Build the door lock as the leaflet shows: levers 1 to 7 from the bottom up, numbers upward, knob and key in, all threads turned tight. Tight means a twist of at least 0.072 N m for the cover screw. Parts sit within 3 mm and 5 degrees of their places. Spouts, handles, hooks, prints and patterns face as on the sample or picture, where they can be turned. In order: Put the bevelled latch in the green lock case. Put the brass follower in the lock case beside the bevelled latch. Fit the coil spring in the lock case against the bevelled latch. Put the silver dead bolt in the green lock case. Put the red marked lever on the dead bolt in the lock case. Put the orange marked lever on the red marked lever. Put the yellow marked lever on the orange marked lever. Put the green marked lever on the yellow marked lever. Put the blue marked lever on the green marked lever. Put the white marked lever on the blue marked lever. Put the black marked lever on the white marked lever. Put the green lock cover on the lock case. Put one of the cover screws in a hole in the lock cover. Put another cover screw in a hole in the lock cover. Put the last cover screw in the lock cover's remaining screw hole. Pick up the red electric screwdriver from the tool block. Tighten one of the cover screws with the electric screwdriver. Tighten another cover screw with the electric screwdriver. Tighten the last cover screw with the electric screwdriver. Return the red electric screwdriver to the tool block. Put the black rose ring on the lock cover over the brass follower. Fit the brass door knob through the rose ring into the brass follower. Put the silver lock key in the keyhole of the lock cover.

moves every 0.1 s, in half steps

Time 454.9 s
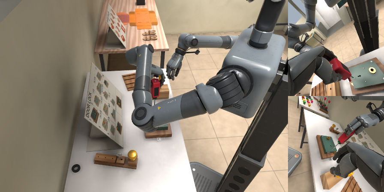C544 R550702502500600500432500427024t517526624i525567625m506567625r487540567e653659526 L520689467501600500405500470036t514480623i526428625m506428625r486457556e506653377

L502488499500494500500
L502484499501498502500t501468491
L502480499
Lt507467490
hold
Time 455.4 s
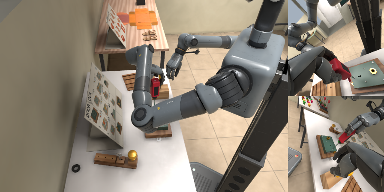C544 R550702502500600500432500427024t517526624i525567625m506567625r487540567e653659526 L519687467500600500405500467036t514481624i526429624m506428625r486457556e506653376

hold
hold
L500502500
hold
L498502501t503467490i499516496
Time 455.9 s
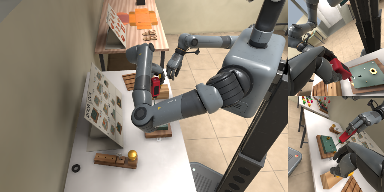C544 R550702502500600500432500427024t517526624i525567625m506567625r487540567e653659526 L520687467500600500405500468036t515481624i526429624m506428625r486457556e505653377

L500502500
hold
hold
hold
hold
L500506500
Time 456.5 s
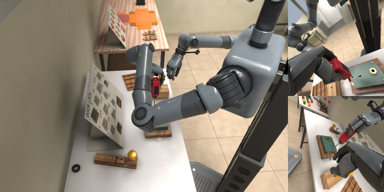C544 R550702502500600500432500427024t517526624i525567625m506567625r487540567e653659526 L520688467500600500405500468036t514481624i526429625m506428625r486457556e505653377

L499514498500504500500
L501508498500506500500
L502498499500508500500
L500498500500508500500
L500496500500508500500
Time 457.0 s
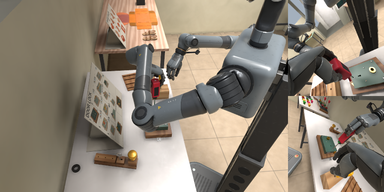C544 R550702502500600500432500427024t517526624i525567625m506567625r487540567e653659526 L520689467500600500404500473036t517481624i526428625m506429624r486457556e506653378

Lt500467490m500515495
L502494499500504500500
L502490499
L500488500
hold
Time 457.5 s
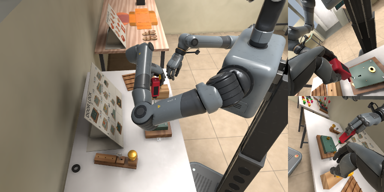C544 R550702502500600500432500427024t517526624i525567625m506567625r487540567e653659526 L520688467500600500403500476036t512480623i526429625m506427625r486457556e505653379

hold
hold
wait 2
L503494497
Lt506468490m500517494
hold
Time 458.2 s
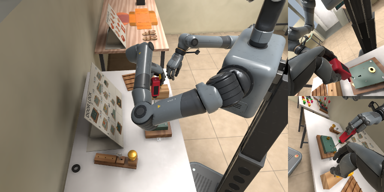C544 R550702502500600500432500427024t517526624i525567625m506567625r487540567e653659526 L520687467500600500403500476036t512480623i526429625m506428625r486457556e505652379

hold
L499476496
L499458488500502500500
L493462462500506500500
L487476435500510500500
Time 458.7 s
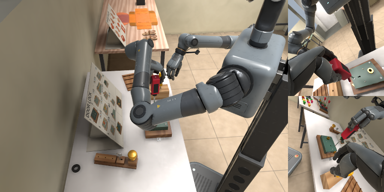C544 R550702502500600500432500427024t517526624i525567625m506567625r487540567e653659526 L519681463500600500402500478036t513480623i526429625m506428625r486457556e504650376

L483488422499512498500
L483496420499512498500
L483498420499512498500e506486434
L483500422499512498500e508484435
L485506429499512498500e510488443
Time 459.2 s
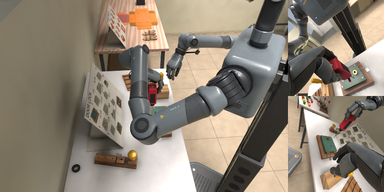C544 R550702502500600500432500427024t517526624i525567625m506567625r487540567e653659526 L514680442501600501401501489036t513480623i526429625m506428625r486457556e506648358

L486512439498510499500e506478450
L492520465e500474471
L499524488500502500500e500486487
L500514500e499496498
hold
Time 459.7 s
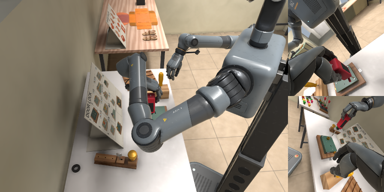C544 R550702502500600501432500427024t517526624i525567625m506567625r487540567e653659526 L512685433502600500400502494036t513480623i526429625m506428625r486457556e506644351

hold
hold
L502504501
L505508503
L506506505
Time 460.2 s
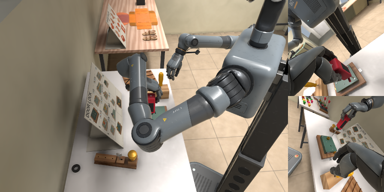C544 R550702502500600501432500427024t517526624i525567625m506567625r487540567e653659526 L513686434502600500400502494036t513480623i526429625m506428625r486457556e506644351

L503504503
hold
hold
hold
L502500499
L500502500
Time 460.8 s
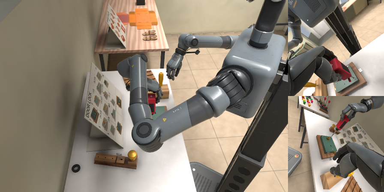C544 R550702502500600500432500427024t517526624i525567625m506567625r487540567e653659526 L513687434502600500400502494036t513480623i526429625m506428625r486457556e507645351

L500504500
hold
L502502499
L502504499
L502504499
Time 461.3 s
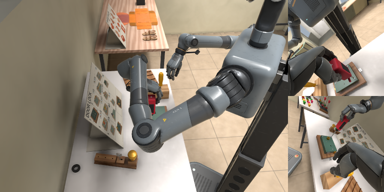C544 R550702502500600500432500427024t517526624i525567625m506567625r487540567e653659526 L513688434502600500400502494036t513480623i526429625m506428625r486457556e507645351

L499508498
L499512498
L500516500
hold
L498516499
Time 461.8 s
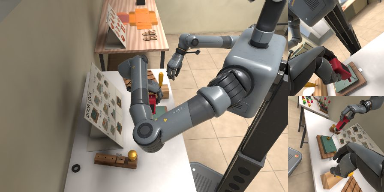C544 R551702502500600501432500427024t517526624i525567625m506567625r487540567e653659526 L514688434501600501400501494036t513481623i526429624m506428625r486457556e507646351

hold
hold
Lt507467490
L499512498
L499510498
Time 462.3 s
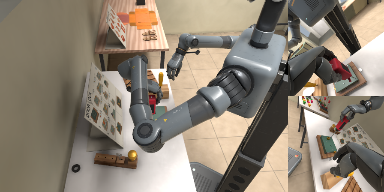C544 R551702502500600500432500427024t517526624i525567625m506567625r487540567e653659526 L513689434501600501400501494036t514481623i526429624m506428625r486457556e507646351

hold
hold
hold
Lt504467490
hold
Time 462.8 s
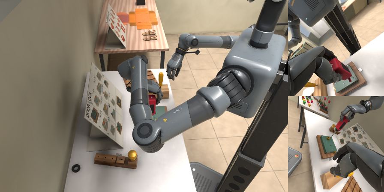C544 R551702502500600500432500427024t517526624i525567625m506567625r487540567e653659526 L513689434501600500400501494036t514481623i526429625m506428625r486457556e507646351

hold
hold
hold
hold
hold
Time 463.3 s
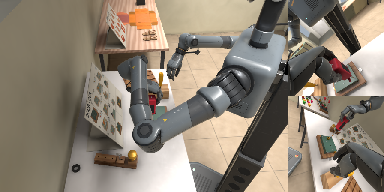C544 R551702502500600500432500427024t517526624i525567625m506567625r487540567e653659526 L513689434501600500400501494036t514481623i526429624m506428625r486457556e507646351

hold
hold
hold
hold
hold
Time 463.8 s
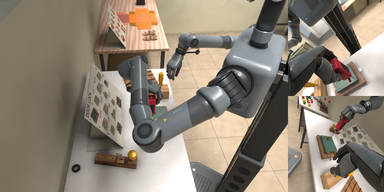C544 R551702502500600500432500427024t517526624i525567625m506567625r487540567e653659526 L513689434501600500400501494036t514481623i526429625m506428625r486457556e507646351

hold
hold
hold
hold
hold
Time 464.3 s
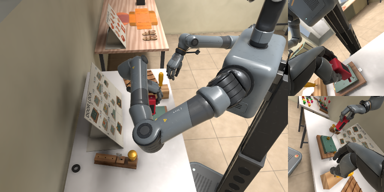C544 R551702502500600500432500427024t517526624i525567625m506567625r487540567e653659526 L513689434501600500400502494036t514481623i526429625m506428625r486457556e507646351

hold
hold
Lt503467490
hold
L499508498
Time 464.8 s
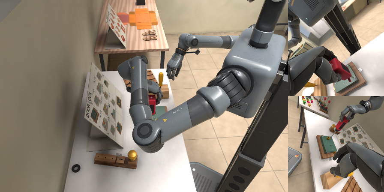C544 R551702502500600500432500427024t517526624i525567625m506567625r487540567e653659526 L513689434502600500400502494036t513481623i526429624m506428625r486457556e507646351

hold
hold
L498508501
hold
hold
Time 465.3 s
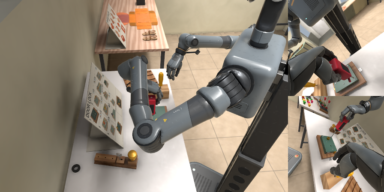C544 R551702502500600501432500427024t517526624i525567625m506567625r487540567e653659526 L513689434502600500400502494036t512480623i526429624m506428625r486457556e507646351

hold
Lt506468491
hold
hold
hold
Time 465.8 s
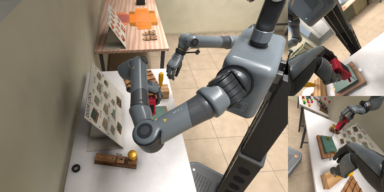C544 R551702502500600500432500427024t517526624i525567625m506567625r487540567e653659526 L513690434502600500400502494036t513481623i526429625m506428625r486457556e507646351

L499506498
hold
hold
hold
hold
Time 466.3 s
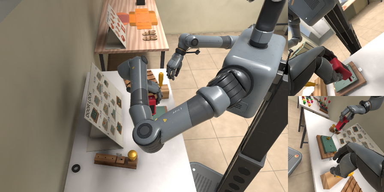C544 R550702502500600500432500427024t517526624i525567625m506567625r487540567e653659526 L513690434501600500400502493036t518481624i526428625m506430624r486457556e507646351

L501508498t498467490m500513495
hold
Lt493466489i499517495m500511496
hold
Lt492466489
hold
Lt491466489
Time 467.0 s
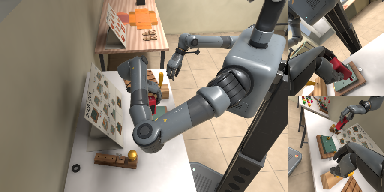C544 R550702502500600500432500427024t517526624i525567625m506567625r487540567e653659526 L513690434501600500400501491036t520481624i526428624m506431624r486457556e507646351

L501508498
hold
Lt490467489i499518496
hold
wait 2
L502502499499500498500t489467489i499518496
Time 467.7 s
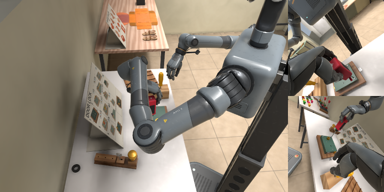C544 R551702502500600501432500427024t517526624i525567625m506567625r487540567e653659526 L513690434501600500400501491036t519481623i526427625m506430624r486457556e507646351

L502496499499494498500
L502494499500486500500
L502494499500480500500
L502492501500482500500
L502490501500484500500t495469490i499517495m501516494
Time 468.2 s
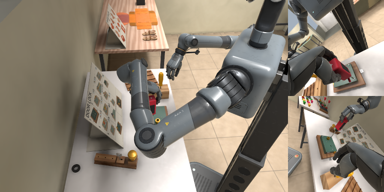C544 R550702502500600500432500427024t517526624i525567625m506567625r487540567e653659526 L513689434502600500404502473036t511480623i526428625m506428625r486457556e509645346

L501490502501488502500
L501488502501494502500
L501484502t501469491i499515496
L501480502
Lt511467491i499516496
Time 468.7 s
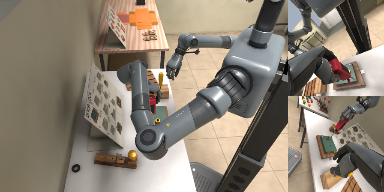C544 R550702502500600500432500427024t517526624i525567625m506567625r487540567e653659526 L513689434503600500406502466035t508480623i526429625m506427625r486457556e510645344

L502480501
hold
hold
hold
hold
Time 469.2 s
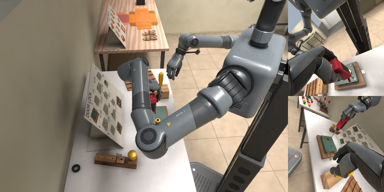C544 R551702502500600501432500427024t517526624i525567625m506567625r487540567e653659526 L514686434502600500406502467036t512481623i526429625m506428625r486457556e509644345

L499502498t505467490
L499502498
hold
L502500499
hold
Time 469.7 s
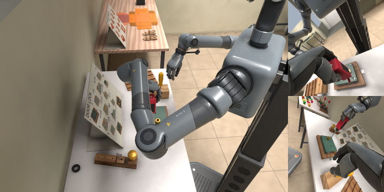C544 R550702502500600500432500427024t517526624i525567625m506567625r487540567e653659526 L513687434502600500406502467036t512481623i526429625m506428625r486457556e510644344

Lt504467490
L504488501500502500500
L516470499500506500500
L535464500500512500500
L564476504498522501500
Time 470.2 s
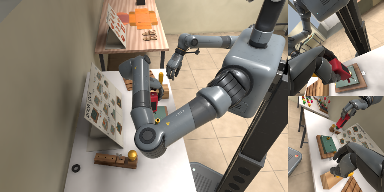C544 R550702502500600500432500427024t517526624i525567625m506567625r487540567e653659526 L517683434502600500404502472035t510480623i526429625m506427625r486457556e509643345

L583492505498530501500
L583504505498530501500
L564514504499524498500
L532524501499512498500
L510522499
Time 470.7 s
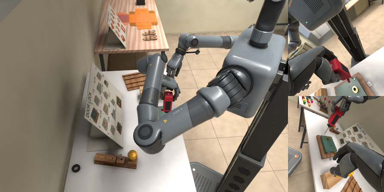C544 R551702502500600500432500427024t517526624i525567625m506567625r487540567e653659526 L534685435502600498400502494035t510480623i526429625m506427625r486457556e508648351

L501510498500500500500
hold
L500498500
hold
hold
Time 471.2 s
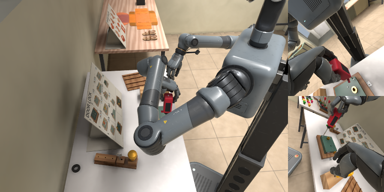C544 R550702502500600500432500427024t517526624i525567625m506567625r487540567e653659526 L535687435502600498400502494035t510480623i526429625m506427625r486457556e508648351

hold
L501496502
L502494501
hold
hold
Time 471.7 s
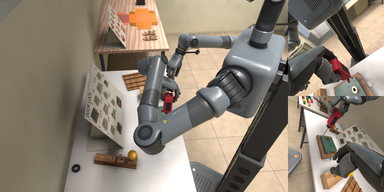C544 R550702502500600500432500427024t517526624i525567625m506567625r487540567e653659526 L535686435502600498400502494035t510480623i526429625m506427625r486457556e508648351

Lt505468490
hold
hold
hold
hold
L501500502
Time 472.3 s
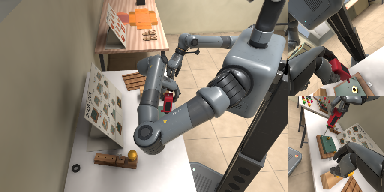C544 R550702502500600500432500427024t517526624i525567625m506567625r487540567e653659526 L535686435502600498400502494035t508480623i526430625m506427625r486457556e508648351

L500502500
L500504500
L500504500
L502506499
L502508499
